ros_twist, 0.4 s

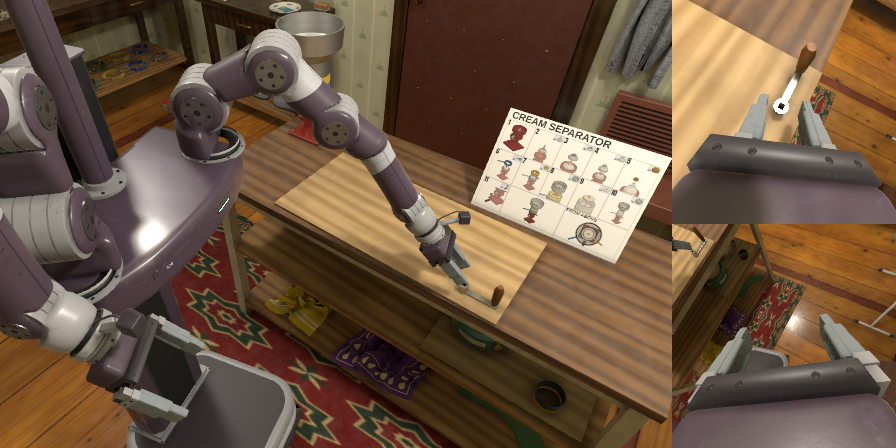R 268 -252 309, 64 24 -73, 35 -94 0, 94. L 607 328 76, 67 3 -74, 4 -100 0, 44. Base. Camera 591 -501 933, -26 69 -68, 93 36 1

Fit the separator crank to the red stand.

right_twist: {linear: {x: 0.001, y: 0.000, z: 0.000}, angular: {x: 0.00, y: 0.00, z: 0.00}}
right_gripper: {position: 0.094}
left_twist: {linear: {x: 0.036, y: 0.006, z: -0.083}, angular: {x: 0.00, y: 0.00, z: 0.00}}
left_gripper: {position: 0.044}
cmd_vel: {linear: {x: 0.000, y: 0.000}, angular: {z: 0.000}}
